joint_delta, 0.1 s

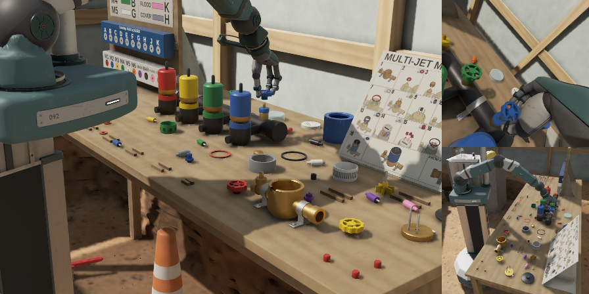R joints -86 59 67 17 0, 91 731 139, 0 0 -100, 6 100 0, 38, tips 15 20 125, 24 72 125, 6 72 125. Torso joints 724. Base. Camera 940 -609 504, -57 76 -32, 80 60 1

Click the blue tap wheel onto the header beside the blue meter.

R500500504495500485t501516497i499492499m500492498 B500500500
